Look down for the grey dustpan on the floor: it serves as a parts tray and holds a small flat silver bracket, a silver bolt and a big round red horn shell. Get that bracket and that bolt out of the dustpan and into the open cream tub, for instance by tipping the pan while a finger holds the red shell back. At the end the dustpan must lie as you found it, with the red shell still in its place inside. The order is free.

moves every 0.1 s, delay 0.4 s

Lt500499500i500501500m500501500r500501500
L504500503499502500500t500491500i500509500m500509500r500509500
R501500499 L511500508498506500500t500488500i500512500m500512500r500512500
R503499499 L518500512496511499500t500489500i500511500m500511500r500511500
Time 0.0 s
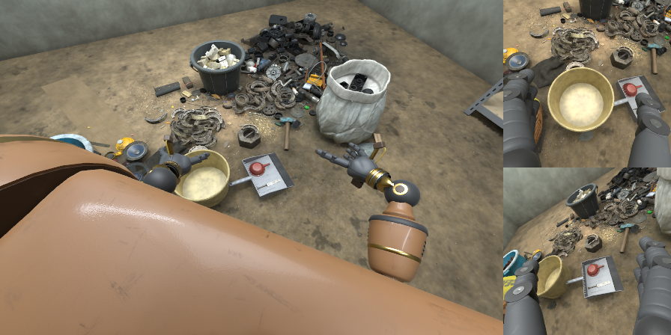C559 R569648353457535583588538530126t500425645i523574647m500574647r477574647e564639226 L439653354496563578600502504126t500576645i523426647m500426647r477426647e383616245

R504499498 L523500516495514499500t500491500i500511500m500511500r500511500
R505500498 L526501518495515500500t500493500i500511500m500511500r500511500
R507500497 L529501519494516500500t500494500i500511500m500511500r500511500
R508500497 L530502519494517499500t500494500i500511500m500511500r500511500
R508499497 L531501519495518499500t500493499i500511500m500511500r500511500
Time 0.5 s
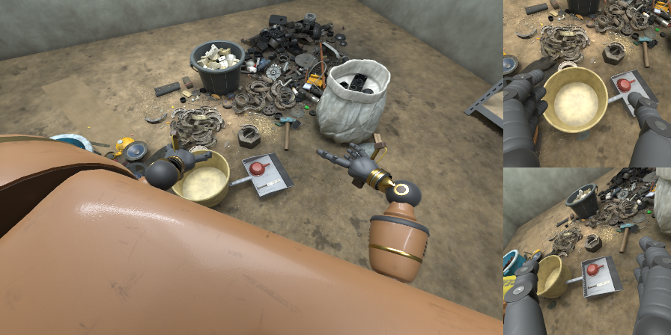C559 R570648353456535583588538530126t500425645i523574647m500574647r477574647e564639225 L445653358506566575600501492108t500564645i523439647m500439647r477439647e384617249

R509500497 L532501519496518499500t500492499i500511500m500511500r500511500
R510500496 L532501519497518499500t500491500i500511500m500511500r500511500
R510500496 L533502518497518499500t500491500i500512500m500512500r500512500
R510500496 L533502517497518499500t500490500i500512500m500512500r500512500
R509499497 L534501517497518499500t500490500i500512500m500512500r500512500
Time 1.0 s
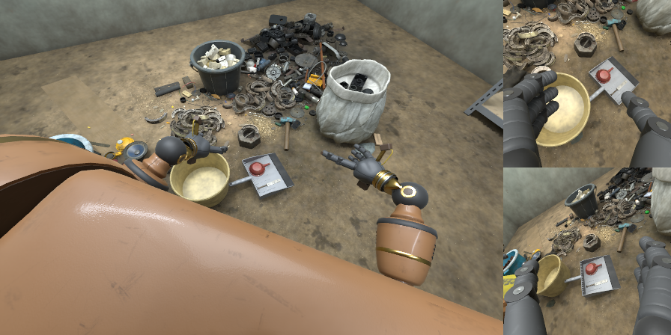C559 R574648351456535583588538530126t500425645i523574647m500574647r477574647e568638224 L462655368528573563592498461082t500555645i523455647m500455647r477455647e394625262

R509499497 L535501517497517498500t500490500i500512500m500512500r500512500
R508500496 L535502517497517498500t500489500i500506500m500506500r500506500
R507500496 L533502516498517498500t500488500i500505500m500505500r500505500
R507500497 L530501514499515498500t500488500
R506500498 L527501511499512498500t500488500
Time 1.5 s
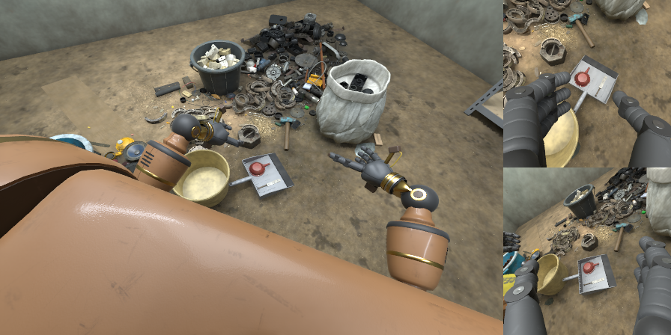C559 R579648349457535583588538530126t500425645i523574647m500574647r477574647e574638222 L481656378547575546574494433053t500543645i523472647m500472647r477472647e413633276

R504500499 L522501509499510499500t500491497i500506498m500506498r500506498
R503499499 L517500507499508499500t500496500i500501500m500501500r500501500
L511500504499505499500t500492498i500504499m500504499r500504499
Lt500484495i500507498m500507498r500507498
Lt500499500i500498500m500498500r500498500
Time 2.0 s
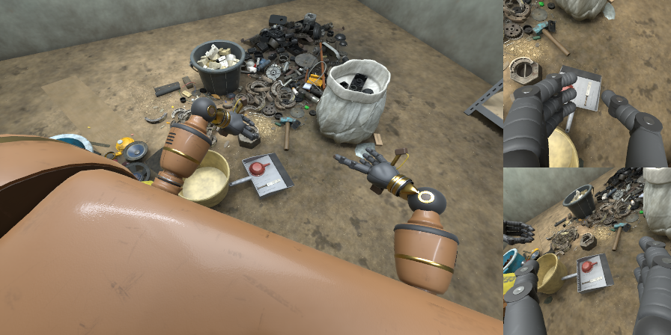C559 R583648348456535583588538530126t500425645i523574647m500574647r477574647e578637220 L498657385560575528552489416031t500527645i523478647m500478647r477478647e431633290

hold
Lt500507503
R500500500 L500499500
R499501500 L499500500
R499502500 L499502500
